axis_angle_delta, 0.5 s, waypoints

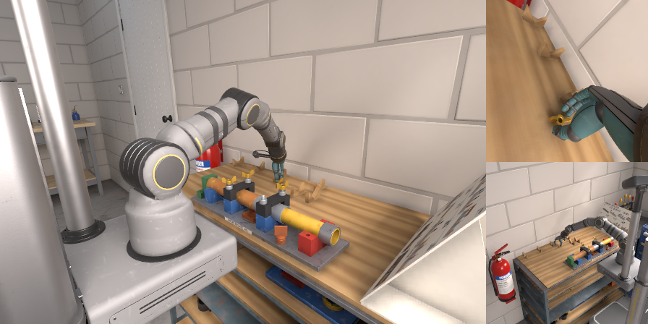R 652 200 33, -1 0 -100, 89 46 -1, 27, tips 12 19 105, 18 59 105, 4 59 106. Base. Camera -129 -468 411, 63 72 -28, 74 -67 -4

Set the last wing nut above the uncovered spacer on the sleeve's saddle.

position: 0.0 -0.1 -0.9; rotation: 0.18 -0.98 0.00 0.8; gripper: 2.3; thumb: 0.1 0.4 0.0; index: 0.0 -0.2 0.1; middle: 0.0 -0.4 0.0
base: 0.0 0.0 0.0
